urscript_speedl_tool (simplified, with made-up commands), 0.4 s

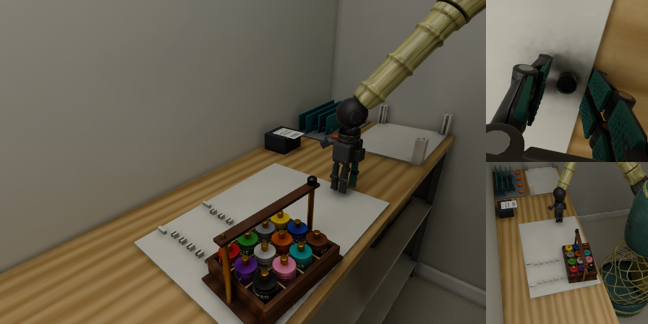R 292 492 807, -1 100 0, 75 1 66, 43. Base. Camera 1390, -3 44 90, 100 6 0

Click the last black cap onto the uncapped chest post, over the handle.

speedl(in_tool([0.000, 0.001, 0.015, 0.00, 0.00, -0.01]), a=5)
rq_move(176)
set_base([0.000, 0.000, 0.000])
